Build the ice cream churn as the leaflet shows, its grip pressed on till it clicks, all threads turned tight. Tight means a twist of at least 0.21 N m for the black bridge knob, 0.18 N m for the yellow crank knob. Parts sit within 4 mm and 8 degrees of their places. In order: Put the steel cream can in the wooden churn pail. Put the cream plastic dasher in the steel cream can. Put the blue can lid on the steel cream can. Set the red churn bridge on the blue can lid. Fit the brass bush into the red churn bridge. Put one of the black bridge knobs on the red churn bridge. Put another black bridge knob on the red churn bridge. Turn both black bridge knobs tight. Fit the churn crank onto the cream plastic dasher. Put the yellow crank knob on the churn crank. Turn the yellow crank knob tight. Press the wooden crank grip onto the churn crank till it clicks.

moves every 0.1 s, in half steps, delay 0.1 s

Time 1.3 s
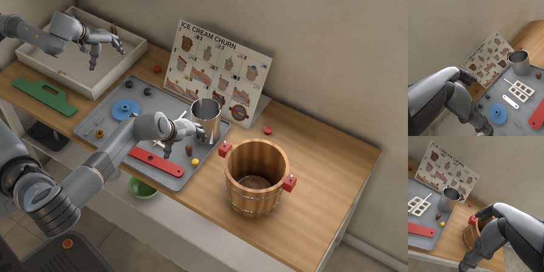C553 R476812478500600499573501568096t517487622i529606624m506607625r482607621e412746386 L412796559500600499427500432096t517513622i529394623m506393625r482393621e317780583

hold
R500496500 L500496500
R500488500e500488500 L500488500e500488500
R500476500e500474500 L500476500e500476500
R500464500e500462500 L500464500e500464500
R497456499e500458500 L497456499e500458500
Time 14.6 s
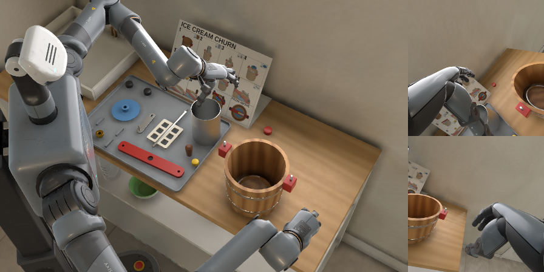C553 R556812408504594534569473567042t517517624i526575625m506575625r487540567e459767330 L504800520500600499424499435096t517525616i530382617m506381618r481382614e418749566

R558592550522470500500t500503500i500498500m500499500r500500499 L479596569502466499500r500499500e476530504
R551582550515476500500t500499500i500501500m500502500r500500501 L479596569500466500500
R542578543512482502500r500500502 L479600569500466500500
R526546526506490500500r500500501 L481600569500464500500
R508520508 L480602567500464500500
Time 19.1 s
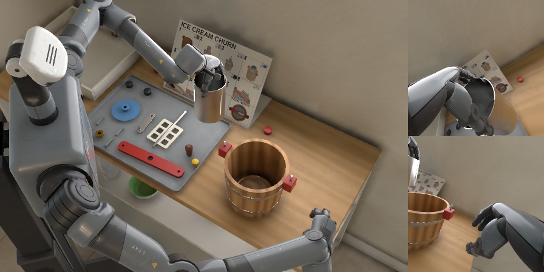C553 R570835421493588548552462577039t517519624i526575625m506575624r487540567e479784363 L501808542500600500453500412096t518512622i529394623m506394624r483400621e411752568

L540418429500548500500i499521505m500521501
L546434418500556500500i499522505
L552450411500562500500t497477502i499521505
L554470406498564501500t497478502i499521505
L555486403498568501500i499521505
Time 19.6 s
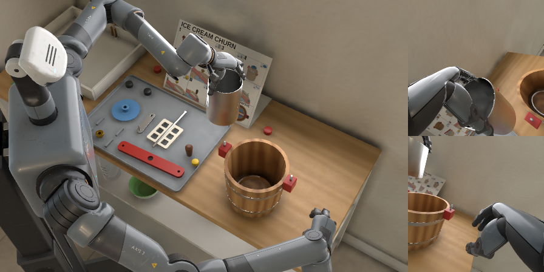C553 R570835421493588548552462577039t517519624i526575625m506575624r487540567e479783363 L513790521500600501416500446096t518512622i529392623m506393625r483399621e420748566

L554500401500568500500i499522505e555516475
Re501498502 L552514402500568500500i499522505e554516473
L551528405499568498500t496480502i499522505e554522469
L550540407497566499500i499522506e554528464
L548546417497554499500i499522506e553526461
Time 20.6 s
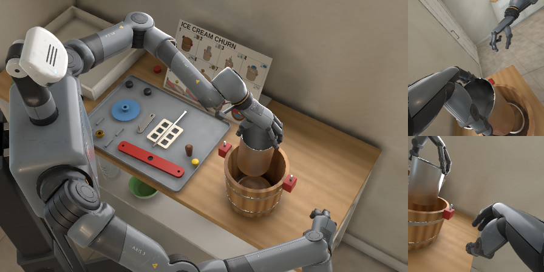C553 R571835421493588548552462577039t517519624i526575625m506575624r487540567e479783363 L535810482499600500406499533096t516512622i529391622m506392625r483399621e444760551

L496572502t497481502i499523506r500507502
L497572499t497482502i499523506
L498570496i499523506e498530490
L497570497i499523506r500506501e498528490
L497568499i499523506e496532486
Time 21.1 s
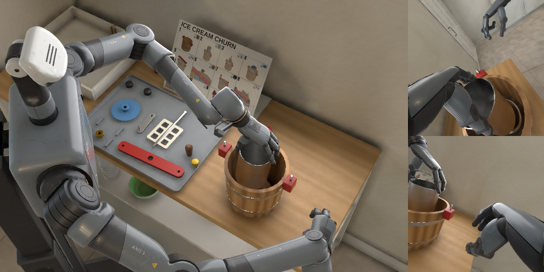C553 R571835421493588548552462577039t517519624i526575625m506575624r487540567e479783363 L535830482500600500406500533096t516512622i529391622m506393625r483399622e443770548

L496568502i499523506e496534484
L497568499i500523506e498532484
L497564499i499523506
L500536500i500523506
L497510499i500523506
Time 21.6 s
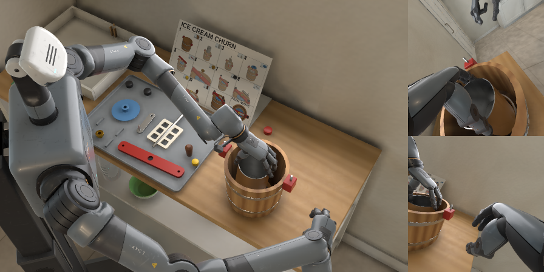C553 R570835421493588548552462577039t517519624i526575625m506575624r487540567e479784363 L535849482500600500405500533096t516512622i529391622m506393625r483399622e442779544

Li500523506
Li500523506m500524501
Li500523506
Lt498482502i500523506
L502496506498500496500i500523505r500507501
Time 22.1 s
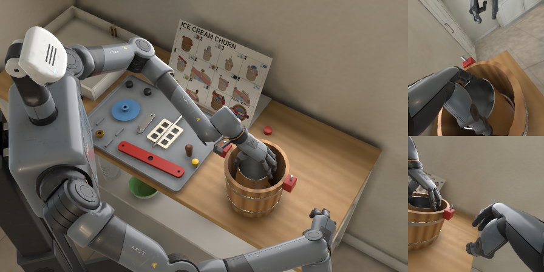C553 R570835421493588548552462577039t517519624i526575625m506575624r487540567e479783363 L535849482500600500405500533096t516513622i529391622m506393625r483399622e442780544

L505496513496500491500i500523505
L504496514495500489500i500523506
L499494509t498482502i500523505
L498494501i500522505
Li500522505
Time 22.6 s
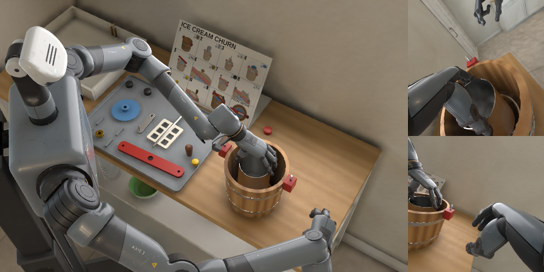C553 R570835421493588548552462577039t517519624i526575625m506575624r487540567e479783363 L536849485506600497406507533096t517513621i529392623m506393625r483399622e439781545

Li500522505
Li500522505r500507501
Li500522505r500507501
L502492495494500500500i500522505r500507501
L506490489487500501500i500522505r500507501
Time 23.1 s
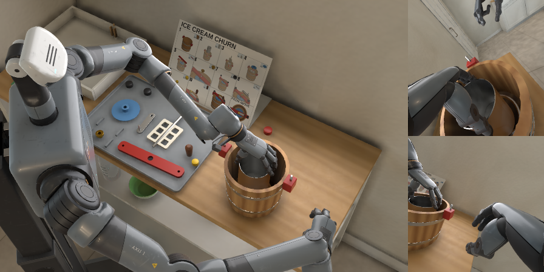C553 R570835421493588548552462577039t517519624i526575625m506575624r487540567e479784363 L536849484506600497406507533096t517513621i529392623m506393625r483399622e439781545

L504490490i500522505r500507501
Li500522505r500507501
Li500522505r500507501
Li500521505r500507501
Li500521505r500507501
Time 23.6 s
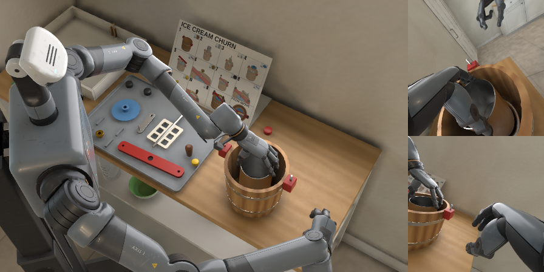C553 R570835421493588548552462577039t517519624i526575625m506575624r487540567e479784363 L537848483506599492406508532096t517513621i529392623m506393625r483399622e439781545

Li500521505r500507502
L498498501i500521505r500507502
L498500501i500521505r500506501
Li500521505r500505501
Li500521505r499505501
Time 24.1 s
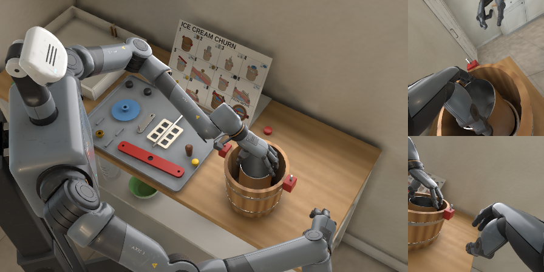C553 R570835421493588548552462577039t517519624i526575625m506575624r487540567e479783363 L537848483506599492406508532096t517513621i529392623m506393625r483399622e439781545

L497496499t499481502i500521505r500506501
Li500521505r499506501
L498500501i500521505r499506501
L498504501498500501500i500521505r499505501
L497508499497500499500i500521505r499505501
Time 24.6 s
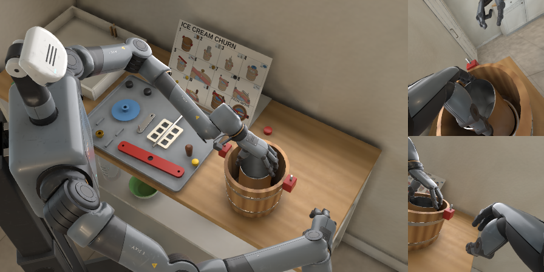C553 R570835421493588548552462577039t517519624i526575625m506575624r487540567e479783363 L536849483505599492406508532096t517513622i529392623m506393625r483399622e439781545

L499510498t498481502i500521505r499505501
L499512498i500520505r499505501
L500512500i500520505r499505501
L498510501i500520505r499505501
Li500520505r499505501
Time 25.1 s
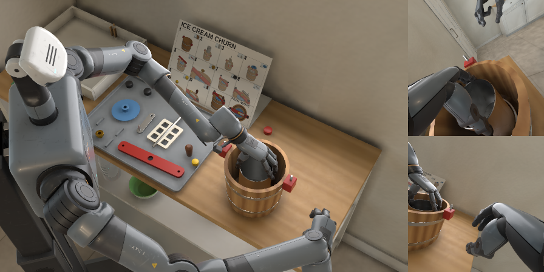C553 R570835421493588548552462577039t517519624i526575625m506575624r487540567e479783363 L536852483506599490406509532096t517513622i529392623m506393625r483399622e439784544

Li500520505r499505501
Li500520505r499505501
Li501520505r499505501
L499504498t499491502i500510503m500512501r500503501
Lt501500500i500499500m500500501r500501500
Lt500501500m500499500r500499500
Lt500501500i500498499m500498499r500498500
